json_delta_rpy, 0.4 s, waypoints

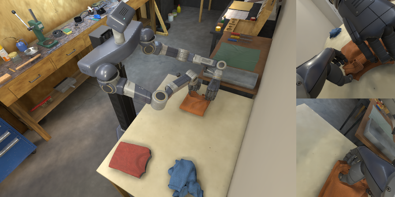R 431 222 841, 1 -15 -99, -1 99 -15, 43, tips 15 18 124, 21 76 125, 4 75 125, -12 76 122, -28 78 109. L 561 223 838, 0 -25 -97, -1 97 -25, 43, tips 15 -18 124, 21 -76 125, 4 -76 125, -12 -76 122, -28 -78 110. Base. Camera 724 -708 1859, -41 53 -75, 85 51 -10

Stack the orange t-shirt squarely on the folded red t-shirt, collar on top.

{"right": {"position": {"x": -1.6, "y": 41.5, "z": -1.0}, "rotation": {"roll": 10.5, "pitch": 0.6, "yaw": -0.3}, "thumb": {"thumb_x": -0.1, "thumb_y": -0.3, "thumb_z": -0.1}, "index": {"index_x": 0.0, "index_y": -0.2, "index_z": 0.0}, "middle": {"middle_x": 0.0, "middle_y": -0.2, "middle_z": 0.0}, "ring": {"ring_x": -0.5, "ring_y": 0.3, "ring_z": -0.4}, "little": {"little_x": 0.1, "little_y": 0.1, "little_z": 0.0}}, "left": {"position": {"x": 0.8, "y": 42.2, "z": 1.2}, "rotation": {"roll": 13.8, "pitch": 0.1, "yaw": 0.0}, "thumb": {"thumb_x": -0.2, "thumb_y": 0.4, "thumb_z": 0.0}, "index": {"index_x": 0.7, "index_y": -0.1, "index_z": 0.4}, "middle": {"middle_x": 0.0, "middle_y": -0.2, "middle_z": 0.0}, "ring": {"ring_x": 0.4, "ring_y": -0.3, "ring_z": 0.0}, "little": {"little_x": -0.1, "little_y": -0.3, "little_z": 0.1}}}
